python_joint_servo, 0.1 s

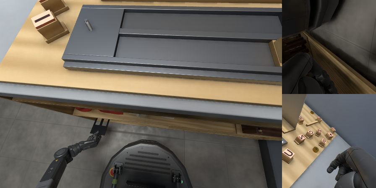R joints 120 76 -15 112 100 -116 26, 407 -383 975, 20 6 -98, 96 20 20, 25, tips 15 19 125, 15 74 125, 6 43 74, -10 40 66, -22 39 60. L joints -3 23 10 59 -64 56 -36, 275 365 183, 84 0 -54, 18 95 27, 0, tips -3 -56 116, 19 -35 119, 9 -55 127, -10 -43 56, -22 -42 51. Torso joints 19. Base. Head 7 42. Camera 305 9 1006, 32 9 -94, 11 -99 -6
right.servo_j([2.086, 1.327, -0.254, 1.955, 1.753, -2.018, 0.458])
right.gripper.move(0.025)
right.move_thumb(0.015, 0.019, 0.125)
right.move_index(0.015, 0.074, 0.125)
right.move_middle(0.006, 0.043, 0.074)
right.move_ring(-0.010, 0.040, 0.066)
right.move_little(-0.022, 0.039, 0.060)
left.servo_j([-0.054, 0.394, 0.181, 1.036, -1.116, 0.971, -0.625])
left.gripper.move(0.000)
left.move_thumb(-0.003, -0.056, 0.116)
left.move_index(0.019, -0.035, 0.119)
left.move_middle(0.009, -0.055, 0.127)
left.move_ring(-0.010, -0.043, 0.056)
left.move_little(-0.022, -0.042, 0.051)
torso.move(0.019)
base.move(0.000, 0.000, 0.000)
head.move(0.120, 0.739)

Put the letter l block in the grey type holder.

right.move_ring(-0.010, 0.041, 0.065)
right.move_little(-0.021, 0.039, 0.059)
left.servo_j([-0.066, 0.410, 0.186, 1.009, -1.106, 1.010, -0.659])
left.move_thumb(0.018, -0.074, 0.107)
left.move_index(0.018, -0.032, 0.118)
left.move_middle(0.004, -0.032, 0.114)
